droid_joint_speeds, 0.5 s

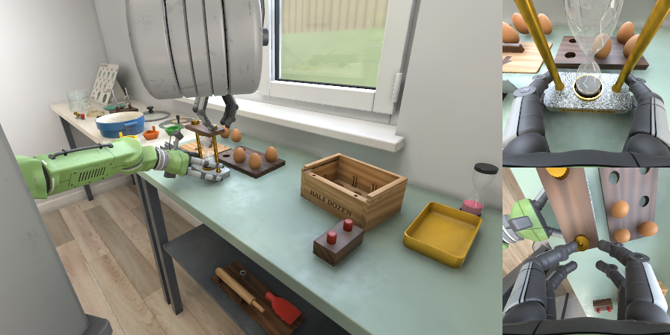R joints -22 -8 86 27 132 131 -159, 502 -26 181, 1 0 -100, 70 -72 0, 28, tips 18 -19 144, 18 24 147, -18 23 147, -18 -23 147. L joints -9 -18 11 86 61 -30 37, 532 40 31, 77 -47 -42, -52 -85 -1, 103, tips 18 64 148, 18 -55 151, -18 -73 146, -18 79 144. Torso joints 823. Base. Camera -190 -322 390, 87 25 -43, 26 -96 -4

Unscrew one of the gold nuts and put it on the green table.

[0.00, 0.00, 0.02, -0.01, -0.01, 0.02, -0.01, 0.66, 0.000, -0.009, 0.003, 0.000, 0.000, 0.000, 0.000, 0.002, 0.000, 0.000, -0.002, 0.000, 0.00, 0.00, 0.00, 0.00, 0.00, 0.00, 0.00, 0.30, 0.000, 0.000, 0.000, 0.000, 0.000, 0.000, 0.000, 0.000, 0.000, 0.000, 0.000, 0.000, 0.000, 0.000, 0.000, 0.000]
